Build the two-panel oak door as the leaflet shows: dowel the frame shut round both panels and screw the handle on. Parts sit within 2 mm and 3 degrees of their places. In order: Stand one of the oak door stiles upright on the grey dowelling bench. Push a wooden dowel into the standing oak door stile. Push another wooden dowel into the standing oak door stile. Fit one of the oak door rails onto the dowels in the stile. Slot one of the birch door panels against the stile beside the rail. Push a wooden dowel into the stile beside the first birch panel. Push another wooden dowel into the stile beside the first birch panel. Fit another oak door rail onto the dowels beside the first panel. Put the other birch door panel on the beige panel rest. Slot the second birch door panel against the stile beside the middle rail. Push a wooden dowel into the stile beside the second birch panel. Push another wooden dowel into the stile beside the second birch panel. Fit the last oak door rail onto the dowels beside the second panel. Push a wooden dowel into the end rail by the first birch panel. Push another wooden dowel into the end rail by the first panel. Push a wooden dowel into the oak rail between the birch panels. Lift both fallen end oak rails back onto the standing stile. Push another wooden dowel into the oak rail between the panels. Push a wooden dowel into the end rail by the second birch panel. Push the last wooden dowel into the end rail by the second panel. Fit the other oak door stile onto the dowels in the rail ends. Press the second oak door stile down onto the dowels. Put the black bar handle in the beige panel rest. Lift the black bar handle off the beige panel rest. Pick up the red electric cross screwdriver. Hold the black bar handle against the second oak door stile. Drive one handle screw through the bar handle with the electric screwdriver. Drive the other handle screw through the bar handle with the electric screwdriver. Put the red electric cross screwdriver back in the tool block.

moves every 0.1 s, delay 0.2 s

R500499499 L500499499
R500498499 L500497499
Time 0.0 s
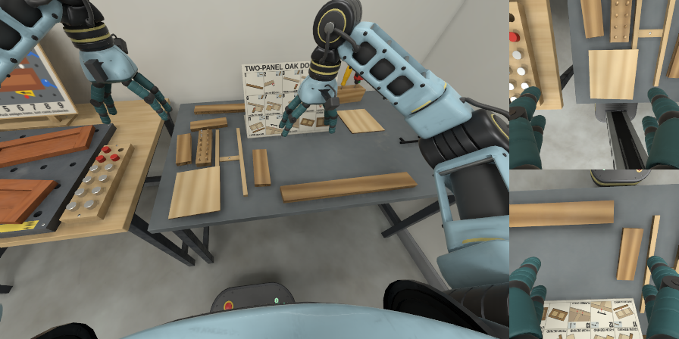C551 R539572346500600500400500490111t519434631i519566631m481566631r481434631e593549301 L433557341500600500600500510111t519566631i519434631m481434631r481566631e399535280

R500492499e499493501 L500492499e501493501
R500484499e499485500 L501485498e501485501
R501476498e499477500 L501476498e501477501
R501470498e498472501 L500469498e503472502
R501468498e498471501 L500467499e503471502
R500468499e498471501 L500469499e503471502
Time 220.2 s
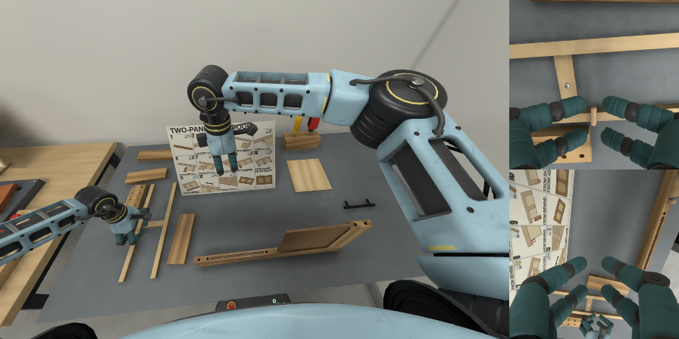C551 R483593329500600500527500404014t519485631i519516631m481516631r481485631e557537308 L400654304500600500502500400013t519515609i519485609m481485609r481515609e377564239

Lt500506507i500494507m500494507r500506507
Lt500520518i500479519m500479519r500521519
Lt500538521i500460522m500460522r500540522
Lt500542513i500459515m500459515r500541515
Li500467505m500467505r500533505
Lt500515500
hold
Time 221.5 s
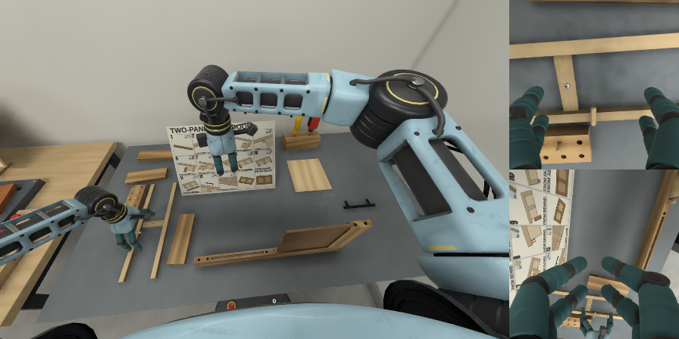C551 R483593329500600500527500404014t519485631i519516631m481516631r481485631e557537308 L400654304500600500502500400104t519560632i519439632m481440632r481560632e377564239

Lt500489500i500511500m500511500r500489500
Lt500488500i500512500m500512500r500488500
Lt500488500i500512500m500512500r500488500
Lt500489500i500511500m500512500r500488500
Lt500488500i500512500m500512500r500488500
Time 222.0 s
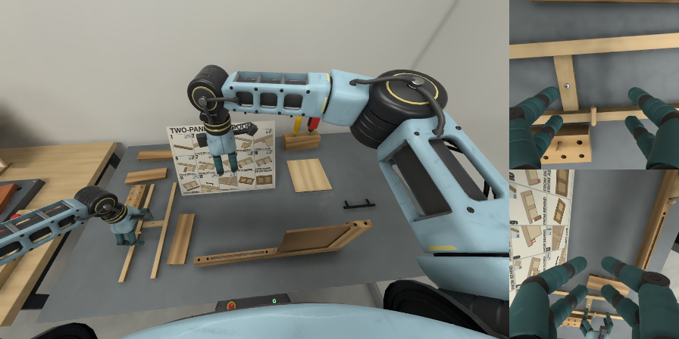C551 R483593329500600500527500404014t519485631i519516631m481516631r481485631e557537308 L400654304500600500502500400067t519541631i519458631m481458631r481542631e377564239

Lt500488500i500512500m500512500r500488500
Lt500488500i500512500m500512500r500488500
Lt500488500i500512500m500512500r500488500
Lt500494500i500512500m500511500r500489500
Lt500495500i500506500m500505500r500495500
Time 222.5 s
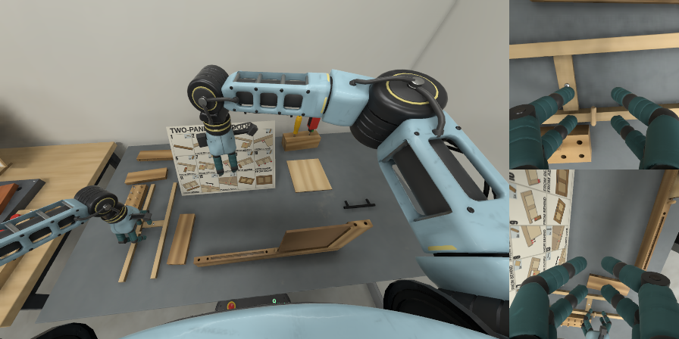C551 R483593329500600500527500404014t519485631i519516631m481516631r481485631e557537308 L400654304500600500502500400035t519524631i519473631m481474631r481526631e377564239

Lt500498499i500502499
Lt500493498i500507497m500507497r500493497
Lt500499500i500502500m500502500r500498500
hold
hold
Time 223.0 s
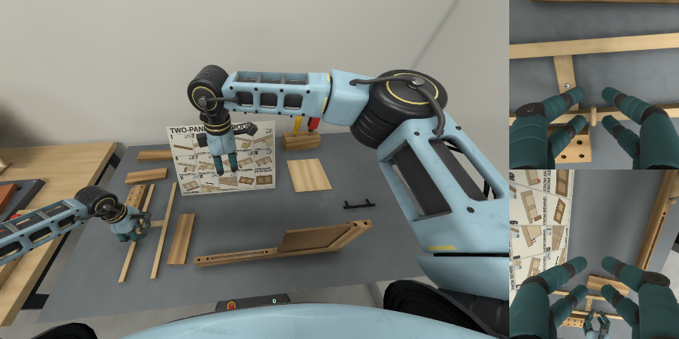C551 R483593329500600500527500404014t519485631i519516631m481516631r481485631e557537308 L400654304500600500502500400015t519515630i519483630m481484631r481516631e377564239

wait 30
L501502499500498500500
L501505499500496500500
L501508499500494500500
L501508500500494501500
L501508500
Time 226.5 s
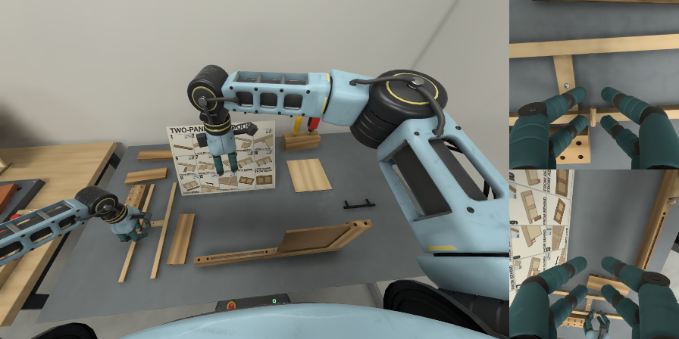C551 R483593329500600500527500404014t519485631i519516631m481516631r481485631e557537308 L400655304500600500504500400015t519515631i519484631m481485631r481515631e377565240

L501508500
L501508499500499500500
L501507499
L501505499
hold
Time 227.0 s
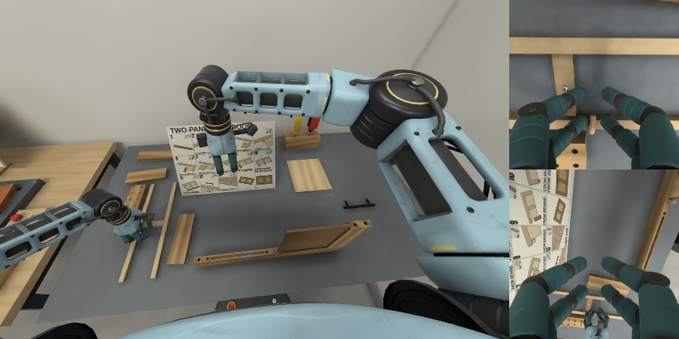C551 R483593329500600500527500404014t519485631i519516631m481516631r481485631e557537308 L400659304500600500509500400015t519515631i519484631m481485631r481515631e378567241

hold
hold
Lt500495500i500505500m500505500r500495500
hold
Lt500495500i500505500m500505500r500495500
Lt500495500i500505500m500506500r500494500
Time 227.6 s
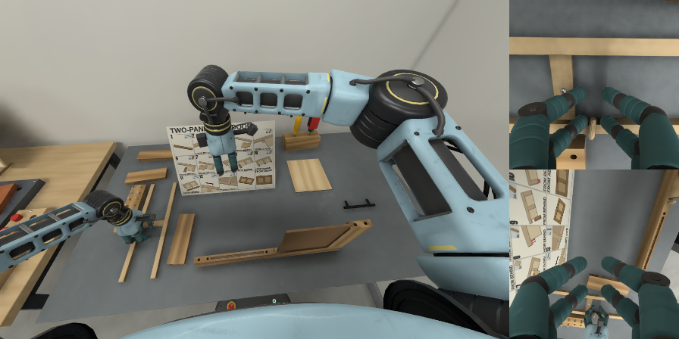C551 R483593329500600500527500404014t519485631i519516631m481516631r481485631e557537308 L400660304500600500509500400013t519514631i519485631m481485631r481515631e378568241

Lt500495500i500505500m500506500r500494500
Lt500495500i500505500m500501500r500499500
Lt500499499i500502499m500504498r500496498
Lt500497498i500506497m500509496r500491496
Lt500498499i500504498m500508497r500492497
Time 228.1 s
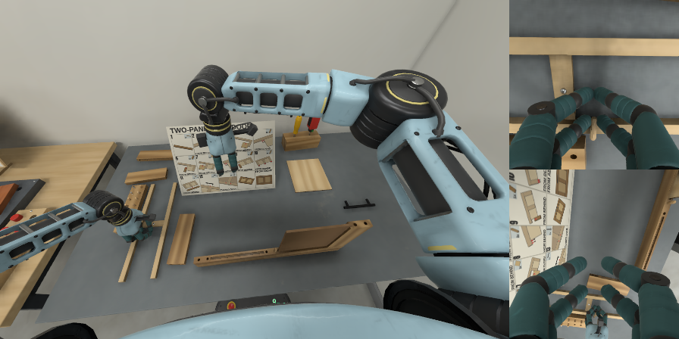C551 R483593329500600500527500404014t519485631i519516631m481516631r481485631e557537308 L400660304500600500509500400000t519506631i519492631m481489632r481510632e378567241

Lt500498499i500504498m500507497
Lr500493497
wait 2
L501494499
L501489499
L501486499
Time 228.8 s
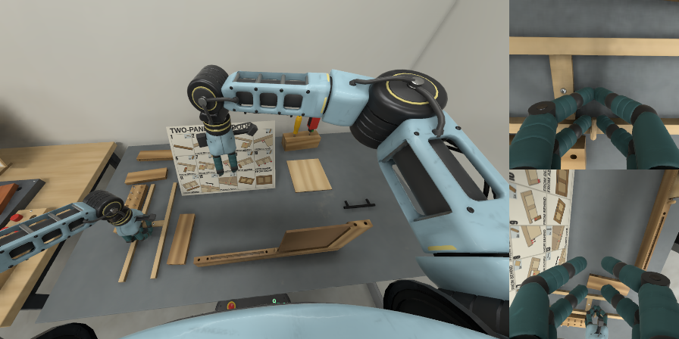C551 R483593329500600500527500404014t519485631i519516631m481516631r481485631e557537308 L400660304500600500509500400000t519506631i519493631m481490632r481510632e378567241

L501485499
L501485499
L501485499
L501489499
hold
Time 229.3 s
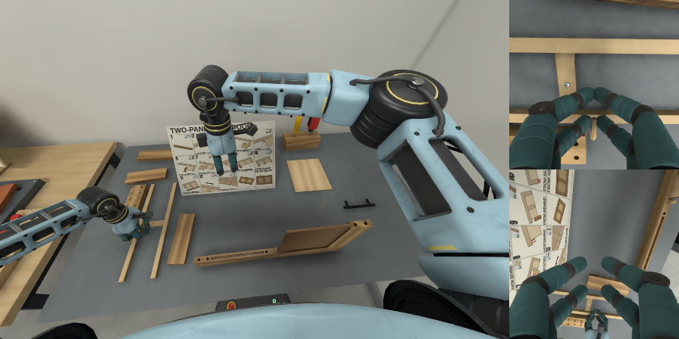C551 R483593329500600500527500404014t519485631i519516631m481516631r481485631e557537308 L400654304500600500509500400000t519506631i519493631m481490632r481510632e377565239

hold
hold
L509495502500489501500
L517491504499477503500
L524488506499468504500
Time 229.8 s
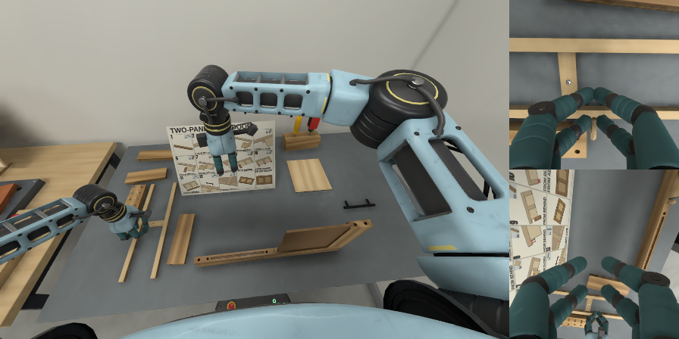C551 R483593329500600500527500404014t519485631i519516631m481516631r481485631e557537308 L400653304500600500512500401000t519506631i519493631m481490632r481510632e377564239

L526487507499466504500
L526487507499466503500
L525487507498465503500
L525487507497465503500
L525487507497465503500e508508521
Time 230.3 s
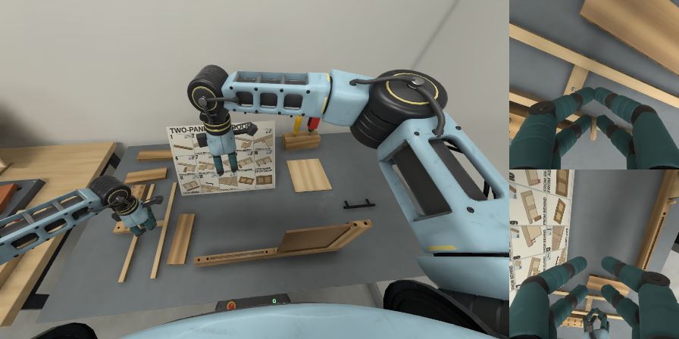C551 R483593329500600500527500404014t519485631i519516631m481516631r481485631e557537308 L409648307496600497552500415000t519506631i519493631m481490632r481510632e378567243

L525487507497465503500
L525487507497465503500
L525488507497466502500
L525488507496466502500
L525487507496466501500
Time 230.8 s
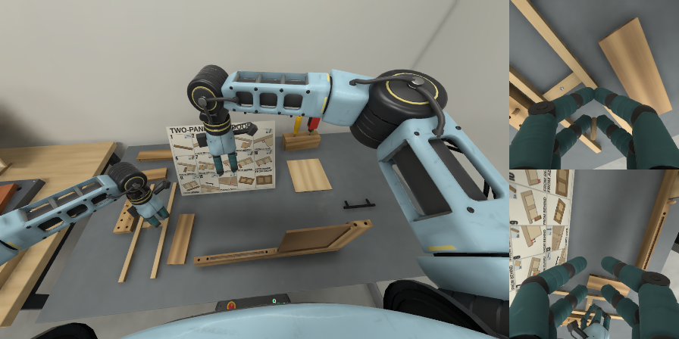C551 R483593329500600500527500404014t519485631i519516631m481516631r481485631e557537308 L420642310495599489590500456000t519506631i519493631m481490632r481510632e383571253

L525487507496465501500
L525487506496465500500
L525487506497465500500
L524487506496465500500
L524487506496465499500
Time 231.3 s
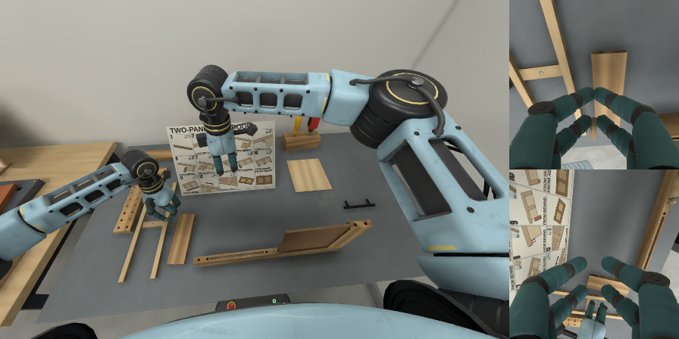C551 R483593329500600500527500404014t519485631i519516631m481516631r481485631e556537308 L429638313501598483600500501000t519506631i519493631m481490632r481510632e386574259

L524487507496466499500
L524488507497466498500
L524487507497466498500
L525487506497465498500
L525487506497465497500
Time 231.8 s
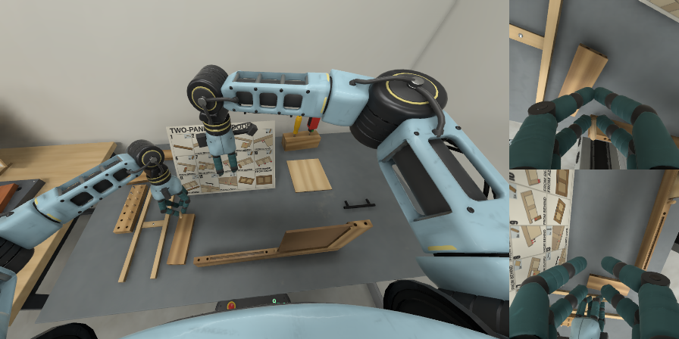C551 R483593328500600500527500404014t519485631i519516631m481516631r481485631e556537308 L439633316511597480587500549000t519506631i519493631m481490632r481510632e390576263

L524488505497465497500
L524488506498465497500
L524487505498465497500
L525487505499465496500i500503498
L525487505499465496500
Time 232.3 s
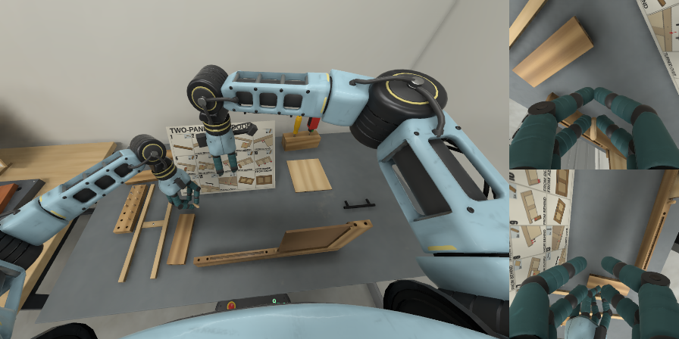C551 R482593328500600500527500404014t519485631i519516631m481516631r481485631e556537308 L450628319524596486552500586000t519506631i519493631m481490632r481510632e391577265

L524488505499466496500
L524487506499466495500i500503499
L523488505500467494500
L523488504501470491500
L520489504502476486500
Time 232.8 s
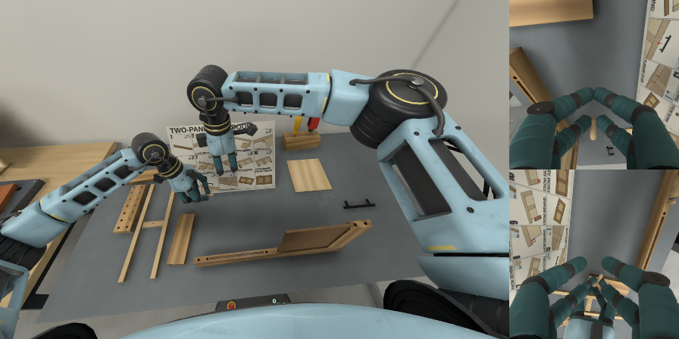C551 R482593328500600500527500404014t519485631i519516631m481516631r481485631e556537308 L460622322534594499503500600000t519506630i519493630m481490632r481510632e392579265

L516490503503483480500
L512492502505490474500
L510493501507496470500
L508493501509499467500
L508494501510500466500
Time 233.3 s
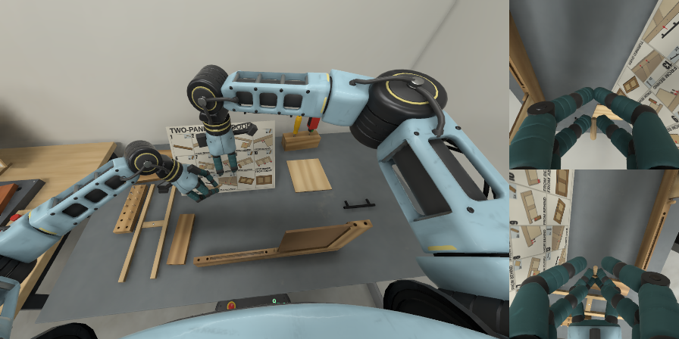C551 R482593328500600500527500404014t519485631i519516631m481516631r481485631e556537308 L468618324555583514475501597000t519506630i519493630m481490632r481510632e389581259

L508494502510499466500
L509494502510499466500
L510493503510499466500
L511493503510499466500
L512493503511499466500
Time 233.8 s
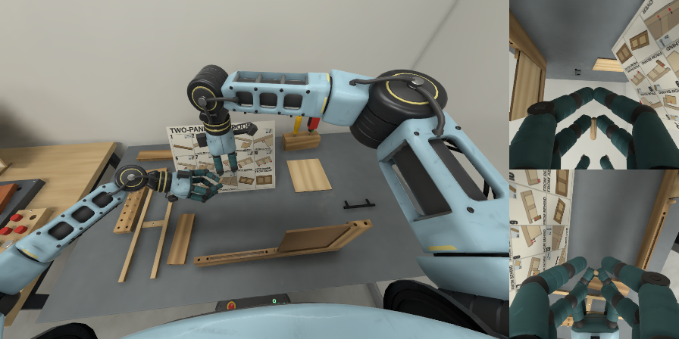C551 R483593329500600500527500404014t519485631i519516631m481516631r481485631e557537308 L473614325588541523475501597000t519506630i519493630m481490632r481510632e388588245

L512494503510499468500
L509495502508499477500
L505497501504499487500
hold
hold
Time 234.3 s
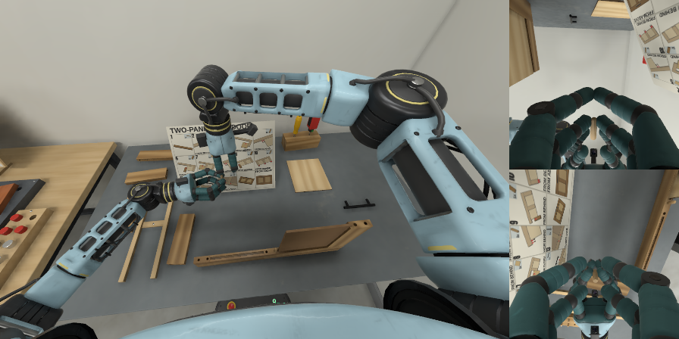C551 R483593329500600500527500404014t519485631i519516631m481516631r481485631e556537308 L476611327597503526474500597000t519506630i519493630m481490632r481510632e398601240

hold
R501504498502500501500
R501508498503500501500
R501511498
R501511499
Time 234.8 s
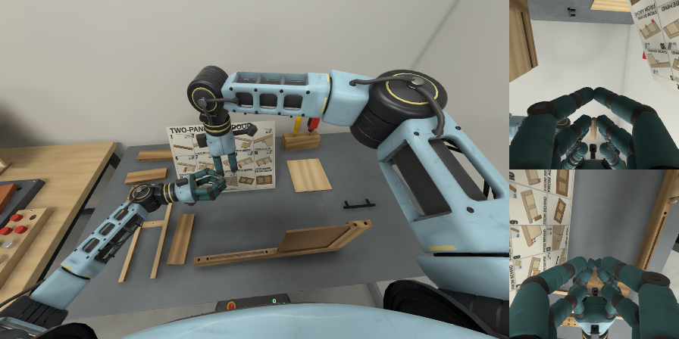C551 R482594328500600501527501404014t519485631i519516631m481516631r481485631e557537308 L476611327596500526474500596000t519506630i519493630m481490632r481510632e399602240

R501511499 L501500499
R501511499
R501508499
hold
hold
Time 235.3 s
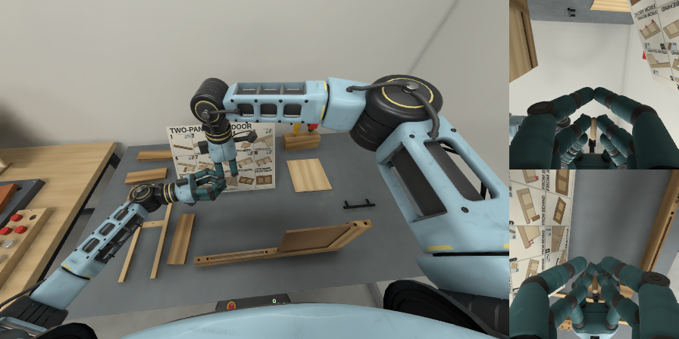C551 R482599328500600503527503404014t519485631i519516631m481516631r481485631e557539308 L476611327596500526474500596000t519506630i519493630m481490632r481510632e399602240

hold
R502499499t500505500i500495500m500494500r500505500
hold
Rt500506500i500495500m500494500r500506500
Rt500506500i500495500m500494500r500506500
Rt500506500i500495500m500499500r500503500
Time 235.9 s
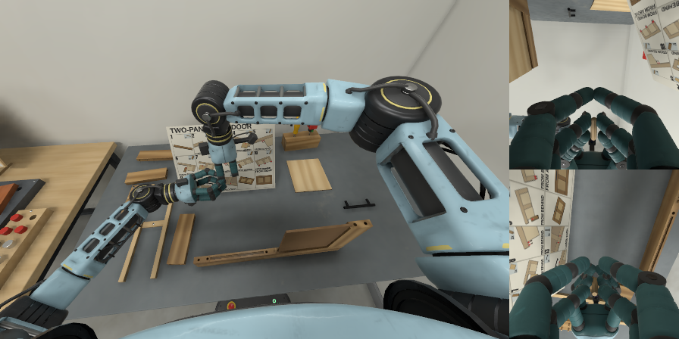C551 R482599328499600503527503404006t519489631i519512631m481511632r481488631e557539308 L476611327596500526474500596000t519506630i519493630m481490632r481510632e399602240

Ri500495500m500499499r500500499
Rt500502499i500498499m500494498r500505498
Rt500504497i500493496m500489495r500510496
Rt500503498i500496497m500491497r500508497
Rt500502499i500496498m500492497
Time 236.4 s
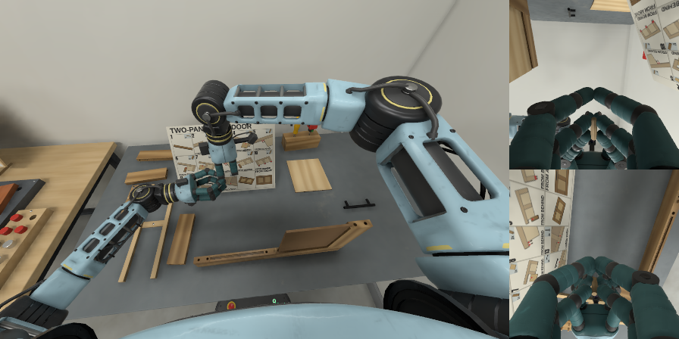C551 R482599328499600503527503404000t519494631i519508631m481510632r481490631e557539308 L476611327596500526474500596000t519506630i519493630m481490632r481510632e399602240

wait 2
Lt500500499i500502499m500506498r500494498
Lt500505500i500497500m500500499r500500499
Lt500511500i500491500m500493499r500507499
Lt500511501i500489501m500491499r500509499
Lt500508501m500492500
hold
